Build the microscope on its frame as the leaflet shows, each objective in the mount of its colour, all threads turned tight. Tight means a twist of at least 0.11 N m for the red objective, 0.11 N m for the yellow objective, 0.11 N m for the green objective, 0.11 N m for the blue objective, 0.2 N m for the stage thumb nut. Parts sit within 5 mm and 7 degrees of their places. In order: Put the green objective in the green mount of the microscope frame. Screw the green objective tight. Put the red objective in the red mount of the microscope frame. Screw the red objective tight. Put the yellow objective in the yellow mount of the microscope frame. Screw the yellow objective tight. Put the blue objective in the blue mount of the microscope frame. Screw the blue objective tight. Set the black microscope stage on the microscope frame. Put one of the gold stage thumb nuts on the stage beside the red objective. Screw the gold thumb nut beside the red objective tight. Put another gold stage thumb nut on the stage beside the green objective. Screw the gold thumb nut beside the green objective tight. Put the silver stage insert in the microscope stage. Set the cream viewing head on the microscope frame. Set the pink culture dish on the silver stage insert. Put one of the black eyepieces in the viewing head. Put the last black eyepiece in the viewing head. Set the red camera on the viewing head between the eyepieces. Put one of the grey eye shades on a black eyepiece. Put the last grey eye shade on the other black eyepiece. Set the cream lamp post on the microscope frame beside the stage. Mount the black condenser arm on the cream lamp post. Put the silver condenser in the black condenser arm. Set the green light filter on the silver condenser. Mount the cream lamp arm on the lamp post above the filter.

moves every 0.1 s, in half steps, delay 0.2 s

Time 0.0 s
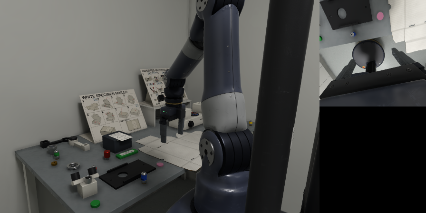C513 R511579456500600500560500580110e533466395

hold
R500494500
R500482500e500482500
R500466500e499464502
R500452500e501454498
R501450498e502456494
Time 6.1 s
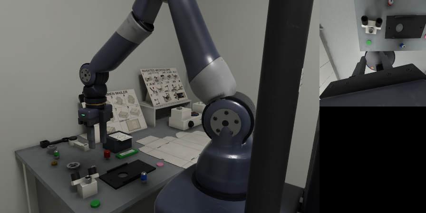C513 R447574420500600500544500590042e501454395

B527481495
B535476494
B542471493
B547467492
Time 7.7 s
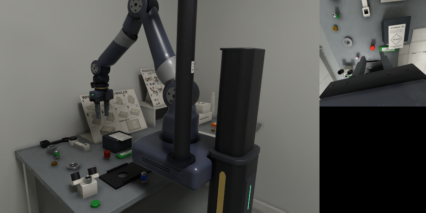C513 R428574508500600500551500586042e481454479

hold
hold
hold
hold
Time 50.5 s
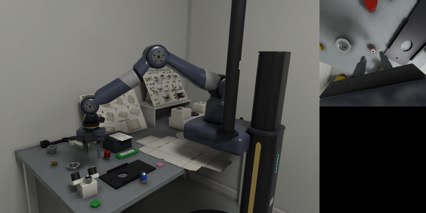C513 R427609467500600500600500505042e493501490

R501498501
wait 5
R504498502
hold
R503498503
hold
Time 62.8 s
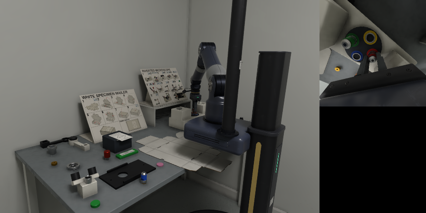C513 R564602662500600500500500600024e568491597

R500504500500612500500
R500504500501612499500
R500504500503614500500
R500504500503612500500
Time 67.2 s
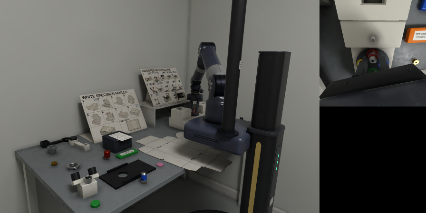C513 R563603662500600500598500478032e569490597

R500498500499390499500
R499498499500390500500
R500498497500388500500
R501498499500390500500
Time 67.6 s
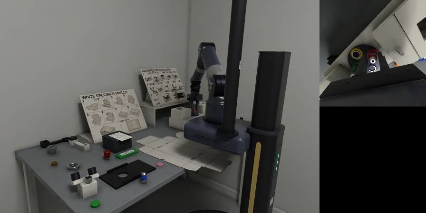C513 R563603662500600500582500557032e568491597

R501498499500390500500
R500498497500390500500
R500498497500398500500
R500498497500436500500
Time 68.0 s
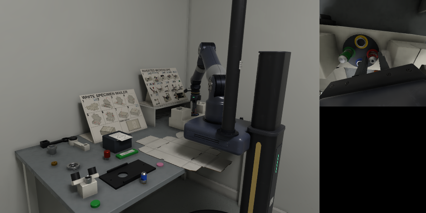C513 R563603662500600500514500599032e568490597

R501498499500478500500
hold
R500500500500500500495
hold
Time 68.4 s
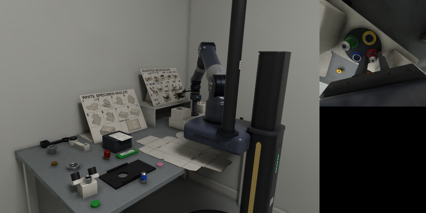C513 R563603662500600500485500599032e568490597

R500498497500500500495
R500498497500500500495
R500498497500500500495
hold
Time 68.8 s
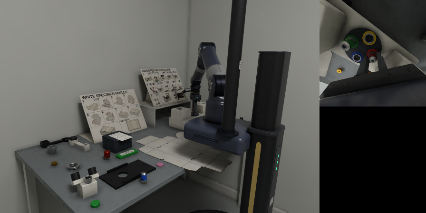C513 R563603662500600500485500599024e568491597

R499498499500508500495
R499498499500546500504
R499498499501588501500
R501498499501608501500
R501498499500610500500
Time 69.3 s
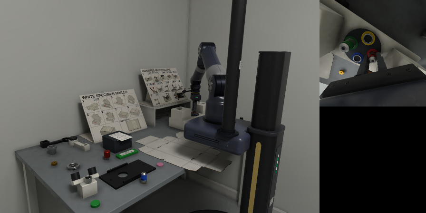C513 R563603662500600500509500600024e568491597

R501498499501612499500
R500498497501610499500
R500498497500610500500
R500498497500610500500
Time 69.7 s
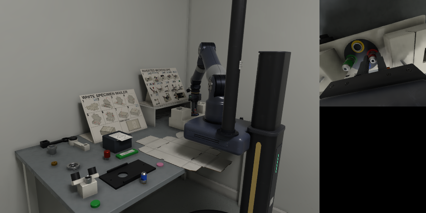C513 R563603662500600500579500561024e568491597

R500498497501614499500
R500498497501612499500
R500498497500612500500
R500498497500610500500
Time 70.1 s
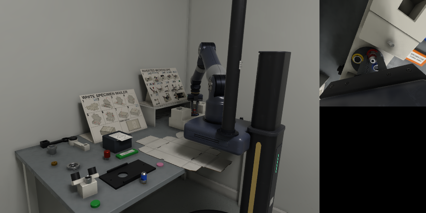C513 R563603662500600500599500483024e568490597

R500498497500610500500
R499498499500612500500
R499498499500610500500
R499498499500614500500
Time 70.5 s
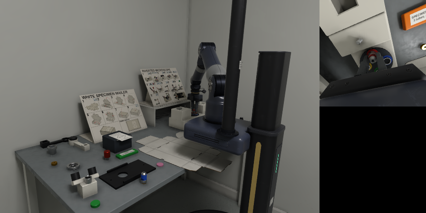C513 R563603662500600500555500416024e568491597

R500498497500612500500
R500498497500610500500
R499498499500610500500
R499498499501612499500
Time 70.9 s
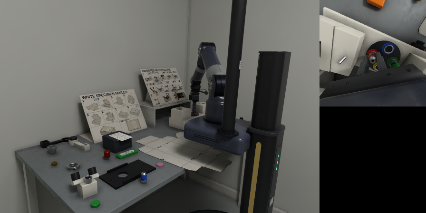C513 R563603662500600500474499403024e568491597

R499498499501610499500
R499498499500604500500
R499498499501566501500
R499498499503524500500
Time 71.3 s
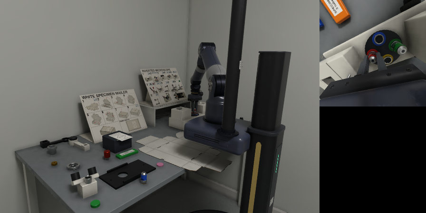C513 R563603662500600499412500453024e568491597

R499498499500504500500
hold
hold
R499498499500500500510
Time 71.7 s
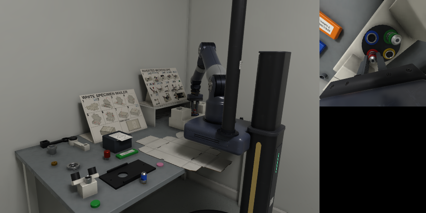C513 R563603662500600500404500472024e568491597

R499498499500500500508
hold
hold
R501498499500492500500
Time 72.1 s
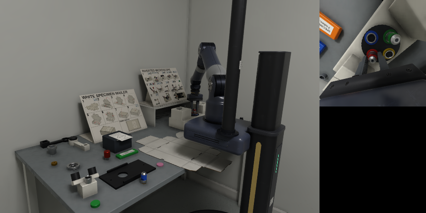C513 R563603662500600499404500472032e568491597

R501498499500452500500
R501500499500412500500
R501500499500394500500
R500498497500390500500
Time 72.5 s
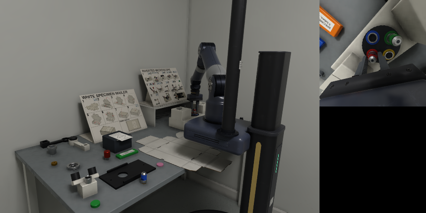C513 R563603662500600499414500449032e568491597

R500498497500388500500
R500498497500388500500
R501498499500388500500
R501498499499390501500
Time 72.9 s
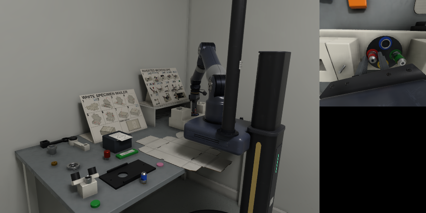C513 R563603662500600500478500402032e568491597

R501498499499390501500
R499498499500390500500
R499498499500390500500
R500498497500388500500
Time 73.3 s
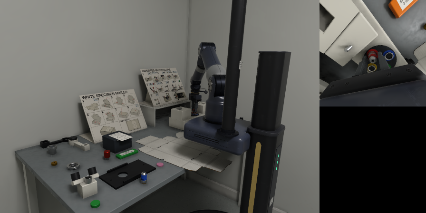C513 R563603662500600500557500418032e568491597

R501500499500388500500
R501498499500388500500
R500498497500390500500
R500498497500390500500
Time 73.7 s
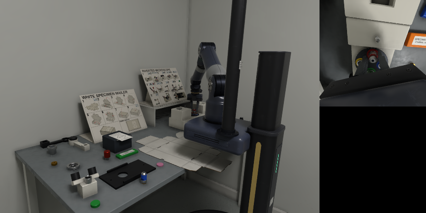C513 R563603662500600500599500488032e568491597

R501500499500388500500
R500498500500390500500
R499498499499388499500
R500498497499388499500
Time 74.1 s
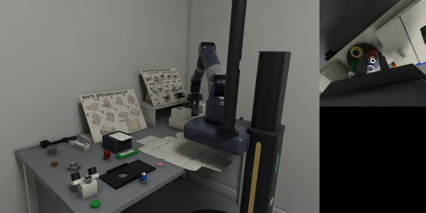C513 R564603662500600500576500565032e569490597

R500500497500388500500
R501498499500396500500
R501498499500434500500
hold
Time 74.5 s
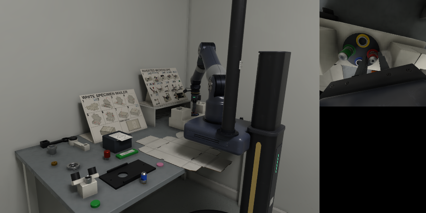C513 R563603662500600500503500600032e568491597

hold
R499498499500500500495
hold
R500498497500500500495
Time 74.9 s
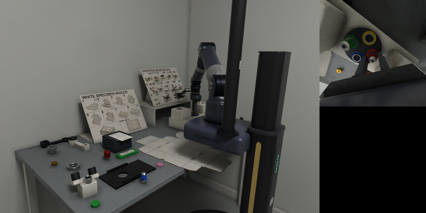C513 R563603662500600500484500599032e568491597

R501498499500500500495
hold
R501498499500500500495
hold
